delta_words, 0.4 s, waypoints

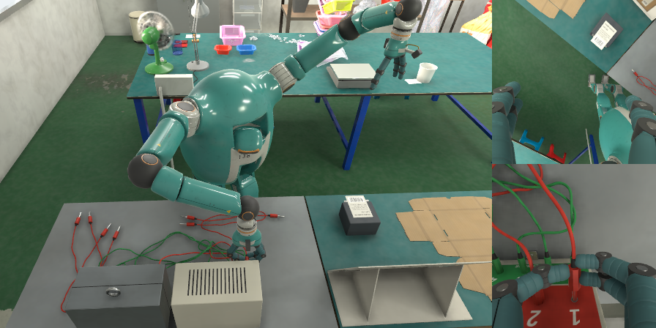R 21 955 627, 1 100 -8, 100 -1 9, 5, tips 0 -12 128, 12 9 129, -12 12 130. L 501 531 1080, 0 100 0, -79 0 -61, 126, tips 0 75 145, 12 -74 147, -12 -74 147. Base. Camera 1052, 1 65 76, 100 -2 0

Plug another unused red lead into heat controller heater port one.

R right 1 near 21 tipaway 0 close 5t500523483i500480487m500478486 B500500500
